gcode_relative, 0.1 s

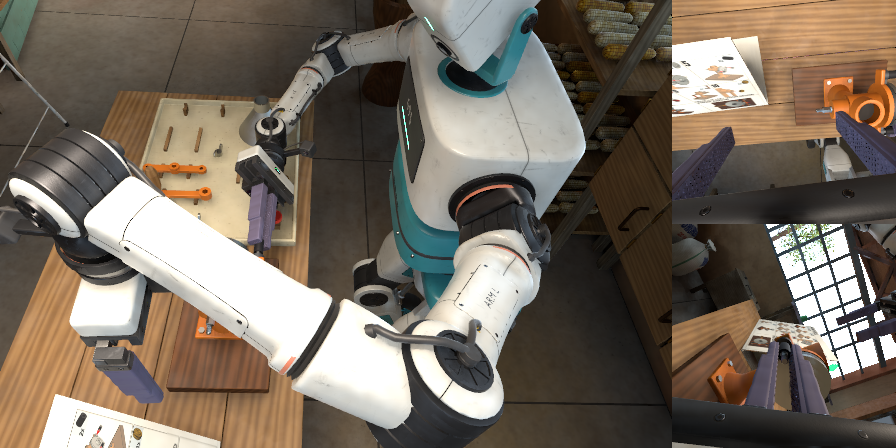R 384 115 159, 2 100 0, 50 -1 86, 14. L 470 351 310, 0 0 -100, 4 -100 0, 128. Base. Camera 305 577 835, -6 -59 -80, -100 2 6

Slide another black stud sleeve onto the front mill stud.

T1 G91 G1 X-0.1 Y2.1 Z-0.4 A0.0 B0.0 C0.0 S0.0
